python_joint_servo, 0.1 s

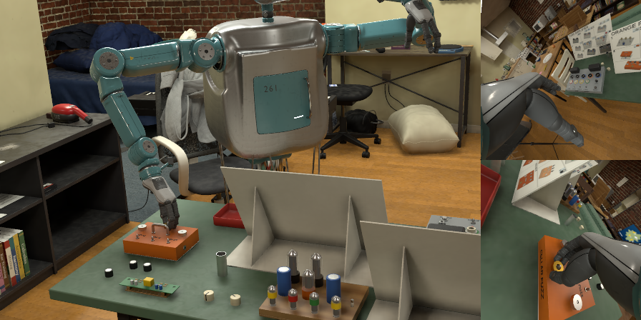R joints 25 95 -79 110 157 12 -72, 298 -474 61, 0 0 -100, 99 12 0, 22, tips 16 30 124, 24 65 126, 6 69 125. L joints 94 66 -45 119 82 -105 47, 415 315 492, 0 0 -100, -100 0 0, 96, tips 15 12 123, 21 -106 124, 4 -106 125. Torso joints 389. Base. Camera 1996 -953 807, -88 37 -31, 41 91 -6
right.servo_j([0.441, 1.666, -1.382, 1.920, 2.732, 0.206, -1.251])
right.gripper.move(0.022)
right.move_thumb(0.016, 0.030, 0.124)
right.move_index(0.024, 0.065, 0.126)
right.move_middle(0.006, 0.069, 0.125)
left.servo_j([1.636, 1.144, -0.793, 2.080, 1.428, -1.841, 0.815])
left.gripper.move(0.096)
left.move_thumb(0.015, 0.012, 0.123)
left.move_index(0.021, -0.106, 0.124)
left.move_middle(0.004, -0.106, 0.125)
torso.move(0.389)
base.move(0.000, 0.000, 0.000)

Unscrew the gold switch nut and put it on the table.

right.servo_j([0.489, 1.658, -1.421, 1.882, 2.584, 0.124, -1.176])
right.gripper.move(0.005)
right.move_thumb(0.016, 0.036, 0.122)
right.move_index(0.023, 0.063, 0.125)
right.move_middle(0.006, 0.064, 0.124)
left.servo_j([1.637, 1.142, -0.794, 2.078, 1.427, -1.842, 0.815])
base.move(0.000, 0.000, -0.001)
